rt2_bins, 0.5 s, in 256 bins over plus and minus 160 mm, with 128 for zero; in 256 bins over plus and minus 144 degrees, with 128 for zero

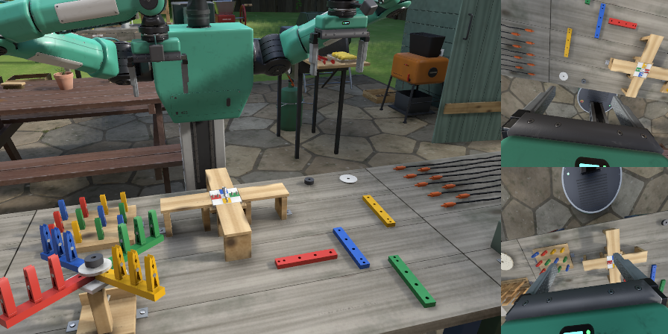R 401 -139 321, 0 0 -100, 0 100 0, 110. L 508 282 369, 0 0 -100, 0 -100 0, 110. Base. Camera 1366 -135 566, -87 20 -44, 23 97 -1

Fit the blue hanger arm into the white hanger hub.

0 128 129 128 128 128 128 0 127 128 128 128 128 128 0 138 177 128
